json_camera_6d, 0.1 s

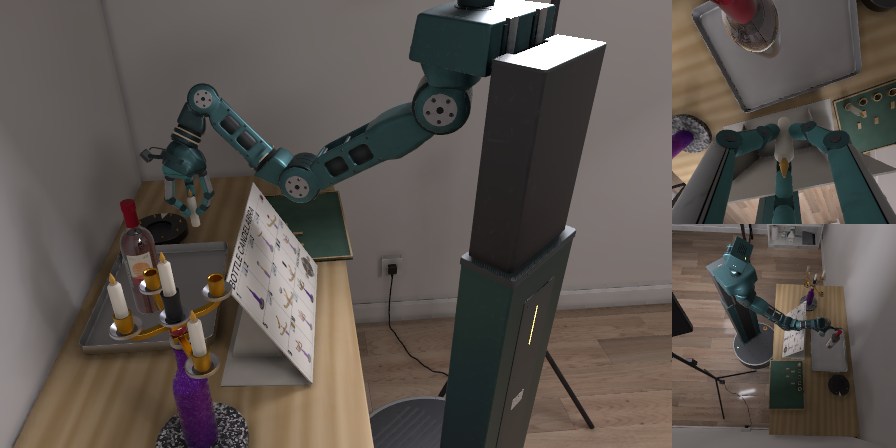R -322 -36 1261, 3 85 53, 71 -39 58, 13, tips 0 -15 152, 13 8 153, -13 7 152. Base. Camera 901, -2 -85 -52
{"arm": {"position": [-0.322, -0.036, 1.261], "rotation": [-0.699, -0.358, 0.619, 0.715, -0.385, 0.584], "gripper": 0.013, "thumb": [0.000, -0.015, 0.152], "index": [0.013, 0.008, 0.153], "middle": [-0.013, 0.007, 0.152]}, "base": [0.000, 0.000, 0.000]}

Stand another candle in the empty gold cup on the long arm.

{"arm": {"position": [-0.322, -0.026, 1.194], "rotation": [-0.711, -0.352, 0.609, 0.702, -0.392, 0.594], "gripper": 0.000, "thumb": [0.000, -0.003, 0.146], "index": [-0.002, -0.001, 0.143], "middle": [0.002, -0.001, 0.143]}, "base": [0.000, 0.000, 0.000]}
